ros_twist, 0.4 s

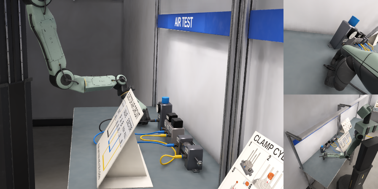R 439 392 -2, 3 11 -99, 95 -33 0, 12, tips 22 34 128, 23 78 131, 8 53 89, -13 48 79. Base. Camera 1143 -1322 565, -37 91 -21, 92 38 3

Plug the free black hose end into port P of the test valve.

twist: {linear: {x: 0.000, y: 0.000, z: 0.000}, angular: {x: 0.00, y: 0.00, z: 0.00}}
gripper: {position: 0.004}
thumb: {thumb_x: 0.000, thumb_y: 0.013, thumb_z: 0.000}
index: {index_x: 0.001, index_y: -0.017, index_z: 0.000}
middle: {middle_x: 0.000, middle_y: 0.000, middle_z: 0.000}
ring: {ring_x: 0.000, ring_y: 0.000, ring_z: 0.000}
cmd_vel: {linear: {x: 0.000, y: 0.000}, angular: {z: 0.000}}
